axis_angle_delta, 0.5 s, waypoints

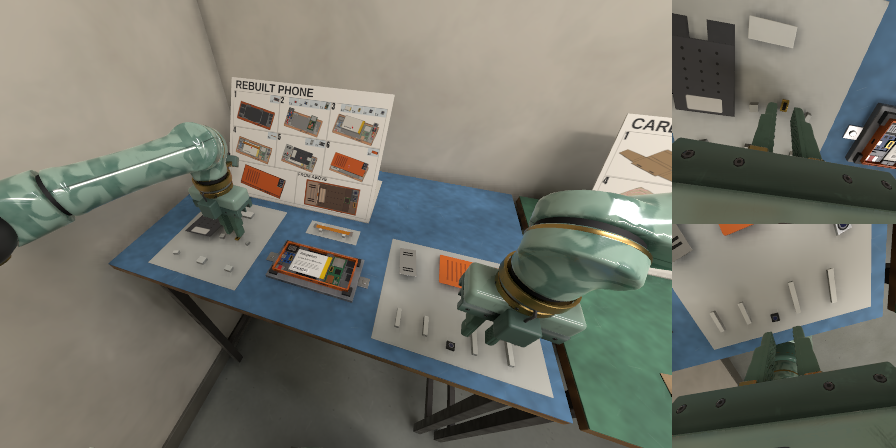R 339 -181 85, 1 0 -100, -25 -97 0, 22. L 531 299 31, -1 0 -100, -21 -98 0, 18. Base. Head 8 46. Camera 174 11 455, 69 9 -72, 13 -99 0

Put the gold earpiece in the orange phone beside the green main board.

right position: 0.0 0.0 0.0
left position: 0.0 0.0 -1.7; rotation: 0.45 -0.89 -0.12 0.1
base: 0.0 0.0 0.0
